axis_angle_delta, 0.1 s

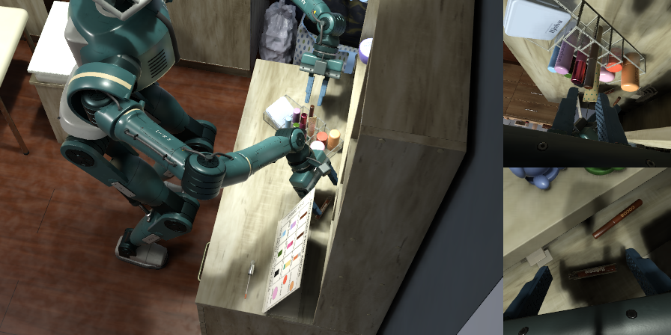R 594 -210 71, 54 -20 -82, -36 -93 -1, 93. L 520 51 126, -7 -69 -73, 100 -9 -1, 24. Base. Camera 556 -1139 1722, -9 51 -86, 98 18 1

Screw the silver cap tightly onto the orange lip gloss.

right position: 0.0 0.0 -1.2; rotation: -0.08 -0.03 -1.00 0.2
left position: 0.0 0.0 0.0
base: 0.0 0.0 0.0
